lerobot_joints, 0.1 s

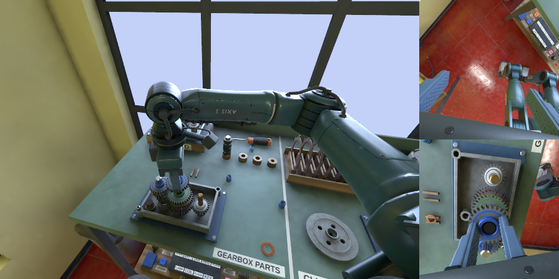R joints 86 25 -82 105 -92 97 4, 415 -53 145, 1 0 -100, -97 26 -1, 29. L joints 138 82 -111 120 110 -110 40, 320 368 270, -1 0 -100, 0 -100 0, 110. Torso joints 375. Base. Head -20 38. Camera 110 -30 496, 74 -27 -61, -34 -94 0
{"right_j1.pos": 86.4, "right_j2.pos": 25.1, "right_j3.pos": -81.7, "right_j4.pos": 105.0, "right_j5.pos": -92.2, "right_j6.pos": 97.2, "right_j7.pos": 4.3, "right_grip.pos": 26, "left_j1.pos": 138.4, "left_j2.pos": 82.4, "left_j3.pos": -111.2, "left_j4.pos": 120.3, "left_j5.pos": 109.7, "left_j6.pos": -110.1, "left_j7.pos": 40.2, "left_grip.pos": 100, "t1.pos": 375.2, "forward.pos": 0.0, "left.pos": 0.0, "turn_left.pos": 0.0, "pan.pos": -20.1, "tilt.pos": 37.7}

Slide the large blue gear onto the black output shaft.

{"right_j1.pos": 84.3, "right_j2.pos": 25.3, "right_j3.pos": -83.2, "right_j4.pos": 105.3, "right_j5.pos": -94.7, "right_j6.pos": 95.3, "right_j7.pos": 4.3, "right_grip.pos": 0, "left_j1.pos": 138.4, "left_j2.pos": 82.5, "left_j3.pos": -111.1, "left_j4.pos": 120.3, "left_j5.pos": 109.7, "left_j6.pos": -110.1, "left_j7.pos": 40.2, "left_grip.pos": 100, "t1.pos": 375.3, "forward.pos": 0.0, "left.pos": 0.1, "turn_left.pos": 0.0, "pan.pos": -20.0, "tilt.pos": 37.7}
